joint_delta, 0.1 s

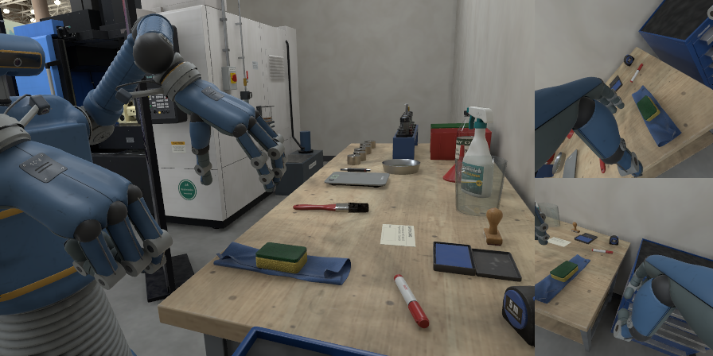R joints 146 10 -10 95 -126 25 127, 780 -336 125, 0 31 -95, 100 0 0, 15, tips 29 46 176, 31 104 178, 11 70 119, -19 65 107. L joints 130 -1 52 75 -81 -65 62, 789 -9 179, 1 28 -96, -100 3 0, 140, tips 26 8 198, 37 -158 200, 7 -158 200, -22 -158 194. Torso joints 186. Camera 1174 -692 368, -40 88 -24, 91 40 -7

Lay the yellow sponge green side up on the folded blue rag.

done
